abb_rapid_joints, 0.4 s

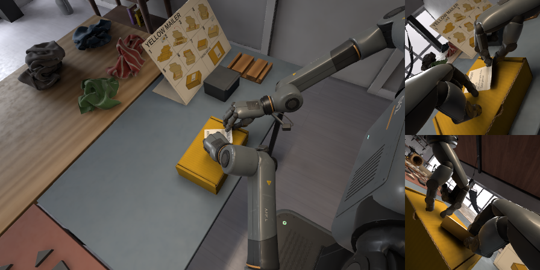R joints 18 71 -59 109 -101 -15 159, 479 -104 98, 47 39 -79, 61 51 61, 0, tips 17 34 123, 23 47 124, 6 46 125, -14 43 56. L joints 8 26 -52 121 -3 -66 36, 457 -6 89, 12 -6 -99, -88 45 -14, 6, tips 17 -31 123, 25 -62 125, 6 -44 75, -13 -40 67. Torso joints 730. Base. Camera 230 311 794, 37 -41 -83, -83 -55 -10
T_ROB_R: MoveAbsJ [17.8,70.9,-58.9,109.1,-100.9,-15.4,159.0], vmax, fine, tool0;
T_ROB_R: g_MoveTo 0.0;
T_ROB_R: Set_thumb [17.3,34.4,123.1];
T_ROB_R: Set_index [23.5,47.0,123.6];
T_ROB_R: Set_middle [5.6,46.4,124.9];
T_ROB_R: Set_ring [-13.6,43.0,56.5];
T_ROB_L: MoveAbsJ [7.9,25.9,-51.9,120.8,-3.0,-66.2,36.4], vmax, fine, tool0;
T_ROB_L: g_MoveTo 5.6;
T_ROB_L: Set_thumb [16.9,-30.9,123.4];
T_ROB_L: Set_index [24.9,-62.3,124.6];
T_ROB_L: Set_middle [5.6,-43.7,74.8];
T_ROB_L: Set_ring [-13.1,-40.1,66.7];
Set_torso [730.2];
Set_base [0.0,0.0,0.0];

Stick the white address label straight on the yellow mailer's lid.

T_ROB_R: MoveAbsJ [15.0,69.2,-55.1,109.8,-92.4,-11.0,149.2], vmax, fine, tool0;
T_ROB_R: Set_thumb [18.3,48.4,119.1];
T_ROB_R: Set_index [22.5,38.0,119.6];
T_ROB_R: Set_middle [5.6,41.4,121.9];
T_ROB_R: Set_ring [-13.5,43.1,56.5];
T_ROB_L: MoveAbsJ [7.8,25.9,-52.0,119.9,-3.3,-65.3,36.5], vmax, fine, tool0;
T_ROB_L: g_MoveTo 7.2;
T_ROB_L: Set_thumb [17.0,-28.7,124.2];
T_ROB_L: Set_index [24.2,-62.6,124.4];
T_ROB_L: Set_middle [5.6,-43.7,75.1];
